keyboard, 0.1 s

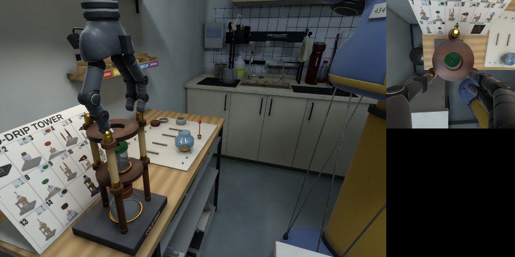R -156 150 426, 2 100 7, 36 -8 93, 80, tips 0 -53 178, 15 50 178, -15 51 178. Base. Camera 492, 0 40 91, 100 -1 0

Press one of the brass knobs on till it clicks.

> a4 r10 w3 z2
